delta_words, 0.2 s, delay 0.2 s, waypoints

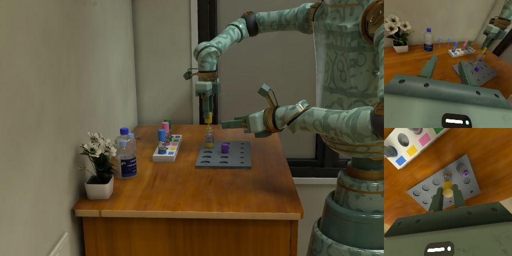R 49 384 1683, 1 100 0, 39 -1 92, 23. L 107 329 1326, -76 20 62, 64 0 77, 52. Base. Camera 520, -1 25 97, 100 2 0

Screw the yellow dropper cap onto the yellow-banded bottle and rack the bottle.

R right 1 down 17 away 1 tipaway 0 close 10 L down 1 tipaway 0 B500500500
